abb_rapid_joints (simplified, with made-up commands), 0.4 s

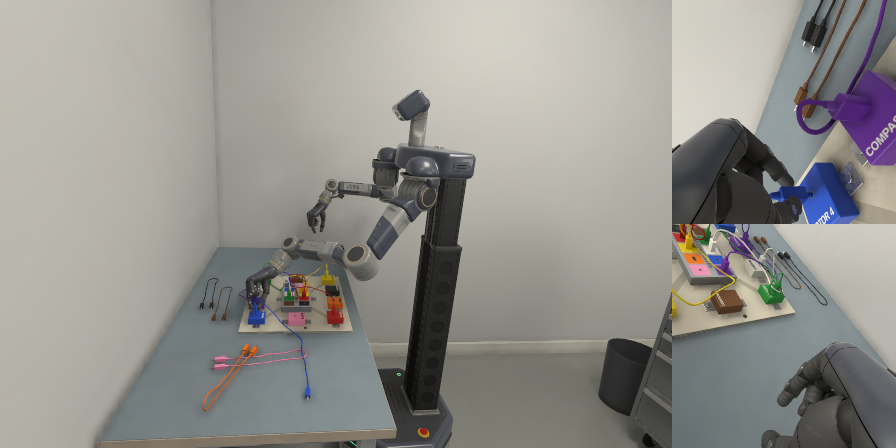R joints 105 64 -92 101 94 -69 -42, 360 -371 964, -8 11 -99, 82 57 0, 13, tips 15 27 124, 15 67 125, 6 44 74, -10 40 66, -21 39 60. L joints 26 50 -83 68 -1 -74 43, 610 205 866, 5 54 -84, -100 3 -5, 1, tips 15 -36 124, 16 -59 126, 7 -45 63, -10 -43 56, -22 -42 51. Torso joints 652. Base. Camera 499 1340 1485, -13 -95 -27, -99 12 5
T_ROB_R: MoveAbsJ [105.4,64.5,-92.2,101.3,94.4,-68.9,-41.6], v10, fine, tool0;
T_ROB_R: g_MoveTo 13.4;
T_ROB_R: Set_thumb [15.2,26.9,124.4];
T_ROB_R: Set_index [15.0,67.0,125.1];
T_ROB_R: Set_middle [6.4,43.6,74.4];
T_ROB_R: Set_ring [-9.7,40.0,65.8];
T_ROB_R: Set_little [-21.4,38.8,59.7];
T_ROB_L: MoveAbsJ [25.6,49.7,-82.8,68.2,-0.9,-73.6,43.0], v10, fine, tool0;
T_ROB_L: g_MoveTo 1.1;
T_ROB_L: Set_thumb [14.8,-35.9,123.8];
T_ROB_L: Set_index [15.5,-59.3,126.0];
T_ROB_L: Set_middle [6.7,-44.7,62.7];
T_ROB_L: Set_ring [-10.1,-42.9,56.0];
T_ROB_L: Set_little [-22.2,-42.2,50.9];
Set_torso [652.3];
Set_base [0.0,0.0,0.0];

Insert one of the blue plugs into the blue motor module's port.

T_ROB_R: MoveAbsJ [105.3,64.5,-92.2,101.3,94.4,-68.9,-41.5], v10, fine, tool0;
T_ROB_R: g_MoveTo 13.3;
T_ROB_R: Set_thumb [15.4,26.5,124.1];
T_ROB_R: Set_index [14.9,66.6,125.1];
T_ROB_R: Set_middle [6.3,42.9,73.7];
T_ROB_R: Set_ring [-9.8,40.0,65.7];
T_ROB_R: Set_little [-21.1,38.9,59.2];
T_ROB_L: MoveAbsJ [25.6,49.1,-83.1,67.5,-1.3,-72.9,43.4], v20, fine, tool0;
T_ROB_L: g_MoveTo 0.0;
T_ROB_L: Set_thumb [16.4,-47.1,120.2];
T_ROB_L: Set_index [17.5,-47.3,121.5];
T_ROB_L: Set_middle [6.6,-44.6,63.4];
T_ROB_L: Set_ring [-10.2,-42.9,55.7];
T_ROB_L: Set_little [-21.8,-42.3,51.0];
Set_base [0.1,-0.1,0.0];
